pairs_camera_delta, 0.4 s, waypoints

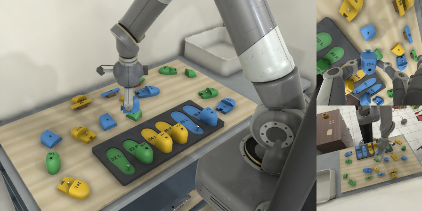R -106 -22 1112, -6 69 72, -6 -73 69, 39, tips 0 -33 176, 30 126 155, 0 29 179, -30 127 155. Base. Camera 781, 3 -81 -59

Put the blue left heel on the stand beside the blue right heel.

position x=+110 y=+5 z=-8 rotation rx=-1.4 ry=+19.7 rz=+13.4 grip=-15 thumb thumb_x=+0 thumb_y=+26 thumb_z=-10 index index_x=+0 index_y=-1 index_z=+1 middle middle_x=+0 middle_y=-40 middle_z=-18 ring ring_x=+0 ring_y=-1 ring_z=+1 | base forward=+0 left=+0 turn_left=+0.0
